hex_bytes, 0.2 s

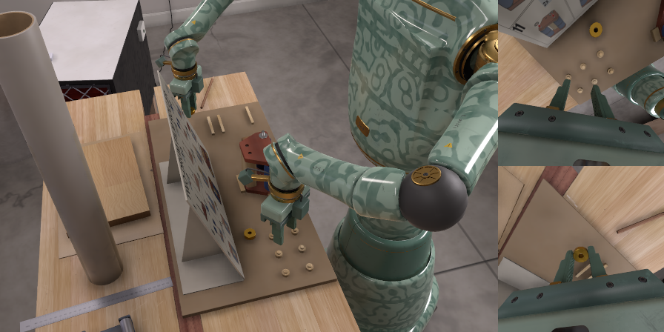R -198 898 1160, -1 100 0, 35 0 94, 27. L 49 845 670, 0 100 -1, 58 0 81, 40. Base. Camera 959, -2 70 72, 100 3 0

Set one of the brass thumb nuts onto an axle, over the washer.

63D7147198017F6653FFF800800800800800800A2B800800800
